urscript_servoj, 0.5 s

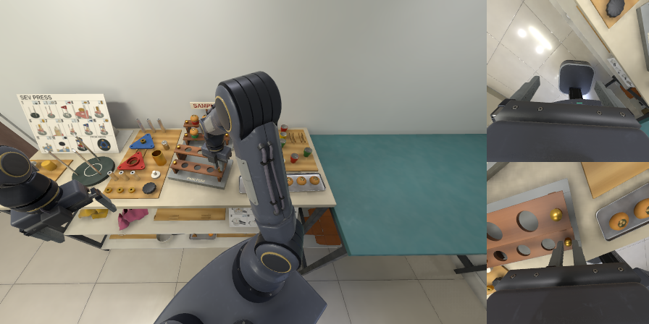R joints -26 32 -43 103 2 50 51, 449 -275 98, -1 1 -100, -89 -45 1, 17. L joints -22 16 -2 96 -19 77 26, 420 148 250, 0 0 -100, 0 -100 0, 110. Torso joints 538. Base. Head -41 50. Camera 31 -51 687, 48 -42 -77, -66 -75 0
servoj([-0.4623, 0.5535, -0.7501, 1.7894, 0.0363, 0.8664, 0.8819]) # right
rq_move(216) # right
servoj([-0.3874, 0.2743, -0.0370, 1.6691, -0.3271, 1.3357, 0.4502]) # left
rq_move(0) # left
set_torso([0.538])
set_base([0.000, 0.000, 0.0000])
set_head([-0.7158, 0.8741])

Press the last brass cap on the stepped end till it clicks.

servoj([-0.4493, 0.5675, -0.7431, 1.7976, 0.0437, 0.8436, 0.8748]) # right
rq_move(255) # right
servoj([-0.3874, 0.2754, -0.0370, 1.6683, -0.3271, 1.3358, 0.4501]) # left
